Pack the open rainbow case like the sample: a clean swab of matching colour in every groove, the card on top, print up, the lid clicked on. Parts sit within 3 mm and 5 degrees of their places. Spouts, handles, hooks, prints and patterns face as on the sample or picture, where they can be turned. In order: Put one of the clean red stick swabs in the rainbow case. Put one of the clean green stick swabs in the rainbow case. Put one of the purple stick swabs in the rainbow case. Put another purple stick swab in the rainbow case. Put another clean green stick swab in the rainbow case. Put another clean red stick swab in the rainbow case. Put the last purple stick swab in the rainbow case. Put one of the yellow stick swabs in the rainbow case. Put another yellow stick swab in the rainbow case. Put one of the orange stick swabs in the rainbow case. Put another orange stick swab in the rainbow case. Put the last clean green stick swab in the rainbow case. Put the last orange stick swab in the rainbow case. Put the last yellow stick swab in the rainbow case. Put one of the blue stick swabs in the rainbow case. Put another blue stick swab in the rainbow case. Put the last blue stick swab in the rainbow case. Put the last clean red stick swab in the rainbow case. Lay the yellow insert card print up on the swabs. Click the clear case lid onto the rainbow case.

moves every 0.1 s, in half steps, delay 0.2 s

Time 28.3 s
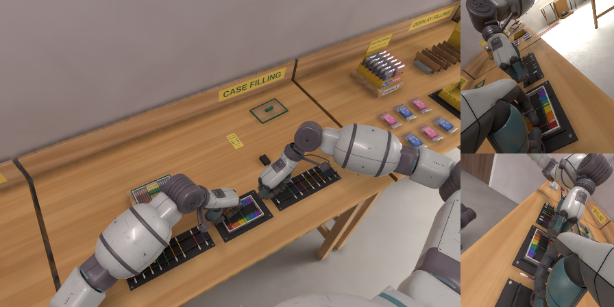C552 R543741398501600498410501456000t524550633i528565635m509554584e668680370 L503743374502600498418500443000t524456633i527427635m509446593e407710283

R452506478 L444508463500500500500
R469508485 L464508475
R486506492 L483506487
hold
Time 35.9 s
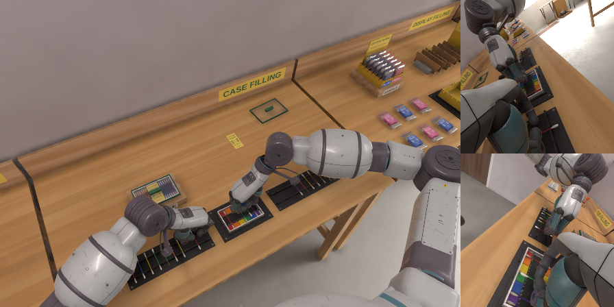C552 R521742386501600499411501455000t524550633i528566635m509555584e652679381 L482744361501600499418500443000t524456633i527428636m509446593e395710259

hold
R499508502500502500500 L501512498
R501516502502504501500 L501526498
R501520502502504501500 L500528500
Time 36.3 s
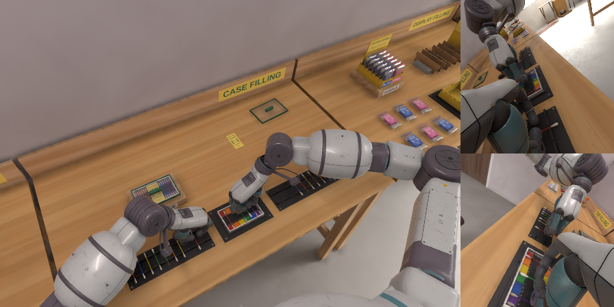C552 R522743386501600498411500455000t524550633i528566635m509555584e652679381 L482744361501600498418500443000t524456633i527428636m509446593e395710259

R502516501502504501500 L500518500t500498500i500502500
R502512501 Lt500495500i501505500
R502508501i500498499 Li501505500
R500504500t500501500i500499500 L500500500t500496500i500505500
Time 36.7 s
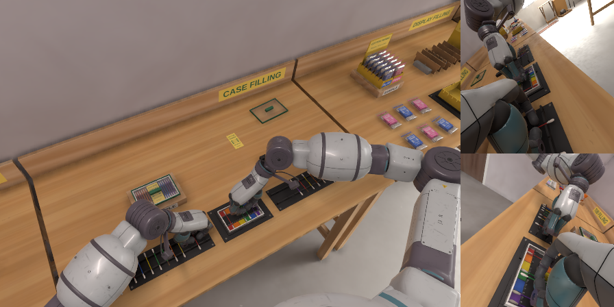C552 R522746387501600500409501458000t524550633i528566635m509555584e653681380 L482749360501600498418500443000t524455633i527429636m509446593e395713258

Rt500499500i500501500 Lt500499500i500501500
Lt500499499i500502499m500500499
Rt500498500i500502500 Lt501498498i501503498m500500497
Rt500496500i499504500m500500503 Lm500501496
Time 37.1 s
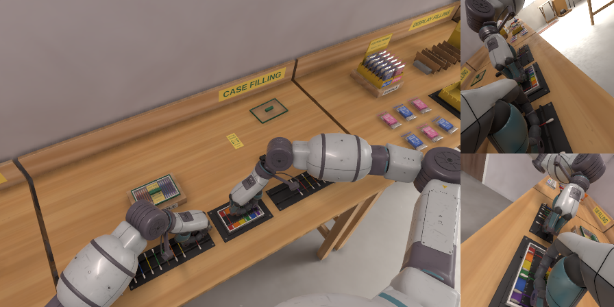C552 R522747387501600500409501458000t524550633i528566635m509555584e653681380 L482749360501600498418500443000t524451633i527433636m509446593e395713258

Rt500495500i499505500m500499505 Lt500498499m500500496
Ri499504500m500499506 Li500502499m500500496
Rm500500505 Lt500498500m500500497
Lm500499497
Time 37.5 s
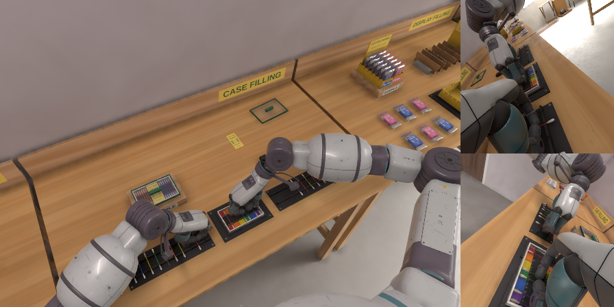C552 R522747387501600500409501458000t524545633i527571635m509554588e653681380 L482749360501600498418500443000t524450632i528435635m509446588e395713258

Rm500500502 L500500500
R500490500 L500490500
R501478502 L501480502e496484505
R510474507 L507476506
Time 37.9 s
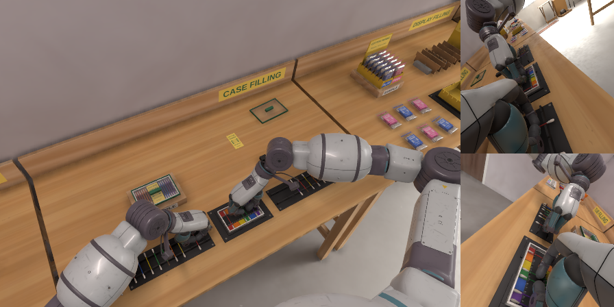C552 R522747387501600500409501458000t524544633i527572635m509554592e653681380 L482749360501600498418500443000t524450632i528435635m509445585e395713258

R525476514 L512480508
R545482524e535490479 L523488515
R562486531e548492470 L531490524
R574492538498498499500e551498467 L540492528
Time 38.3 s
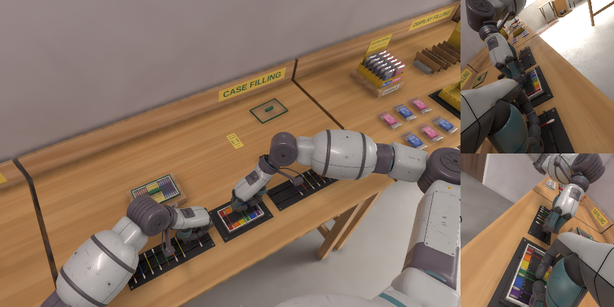C552 R525742389501600500409501458000t524544633i527572635m509554592e655680379 L484745362501600498418500443000t524450633i528434635m509445585e395710260

R581496542e547500466 L542494529
R583498543498498499500 L544500529
R582500541 L541498531
R582504541 L542504529
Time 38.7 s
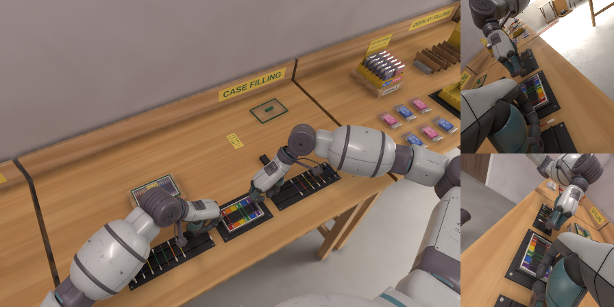C552 R541740397500600499410500457000t524544633i527572635m509554592e665679372 L492743367501600498418500443000t524450633i528434635m509445585e399710268

R579502542499498498500 L542502529
R578504541 L540504528
R569506535 L534504527
R553506526500498500500 L526506518
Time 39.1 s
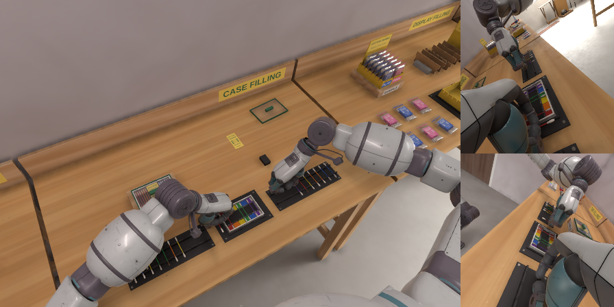C552 R558741405501600498410500456000t524544633i527572635m509554592e674680365 L501744373501600498418500443000t524450633i528434635m509445585e404711277

R536504519 L518506511
R516504509 L508504507
R503502503 Le499494504
Re499492502
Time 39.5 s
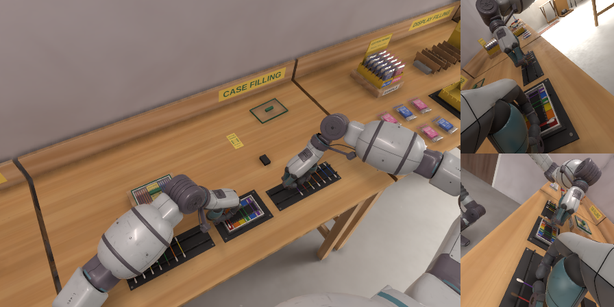C552 R568742410500600498411499455000t524544633i527572635m509554592e678680361 L506745377501600498418500443000t524450633i528434635m509445585e408712283

hold
hold
hold
R500516500 L500506500
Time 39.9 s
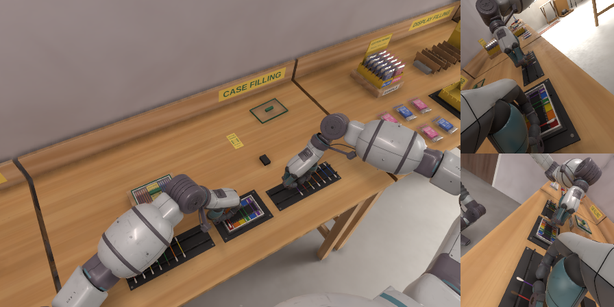C552 R568742410500600498411500455000t524544633i527572635m509554592e678679361 L506745377501600498418500443000t524450633i528434635m509445585e408711284

R500528500 L498510499500498500500
R502530501 L498512499500496500500
R499518502t500502500i500498500 L500510500500496500500
R500508500t500505500i500495500 L500508500
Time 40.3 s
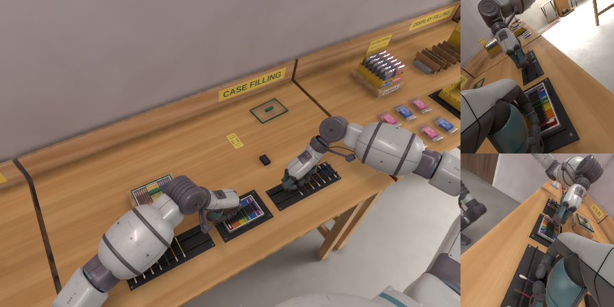C552 R568746410501600498411500455000t524544633i527572635m509554592e678680361 L506746377501600498419500442000t524450633i528434635m509445585e407711283

L500506500
Rt500504500i501495500 Lt500499500i500501500
Rt500503500 Lt500501500i500499500
Rt500500499i500498499
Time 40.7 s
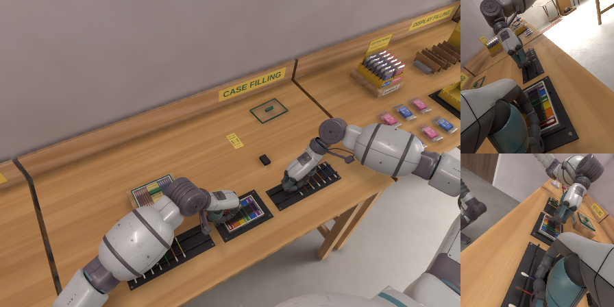C552 R568747410501600498411500455000t524548633i527568636m509554592e678680361 L506747377501600498419500441000t524450633i528434635m509445585e407712283

Rt500502499i500497498m500500498 Lt500502500i500498500
R500502500m500500496 Lt500504500i499496500m500500502
Lt500504500i499495500m500501505
Rm500500496 Li499496500m500501506
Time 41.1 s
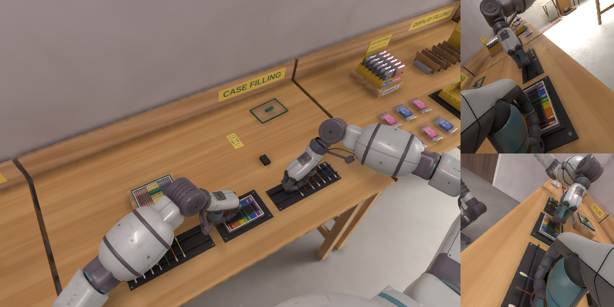C552 R568747410501600498411500455000t524550633i528565635m509554591e678680361 L506748377501600498419500441000t524452633i528433635m509445585e407712283

Rm500500496
Lm500500503
R500500500 L500498500
R500490500 L500488500
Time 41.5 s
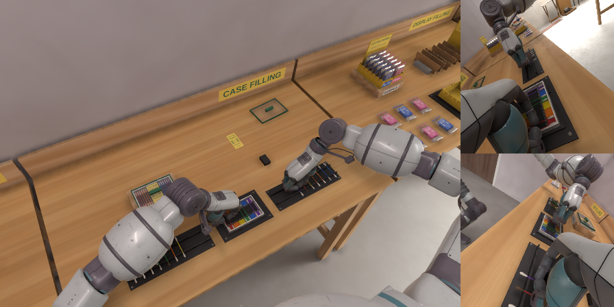C552 R568747410501600498411500455000t524550633i528565635m509554586e678680361 L506747377501600498419500441000t524455633i527428635m509446591e407712283

R498478499 L498478499
R487474494 L490480493
R474478488 L477486485m499500501
R453484476 L458492473
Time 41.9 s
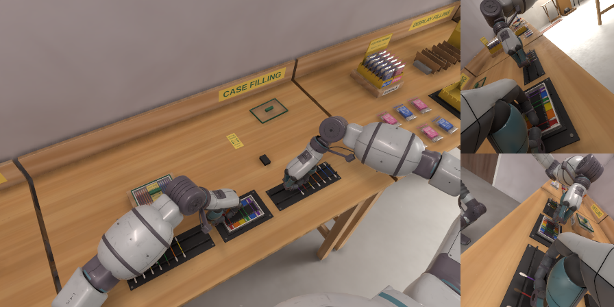C552 R568744410500600498411500455000t524550633i528565635m509554585e678680361 L505745377501600498419500441000t524455633i527428635m509446592e407711283

R434488468 L442494462500502500500
R422492461 L430496455e461492432
R418496459 L425498451e461490426
R417500457500500500500 L425500449498502499500e462492422
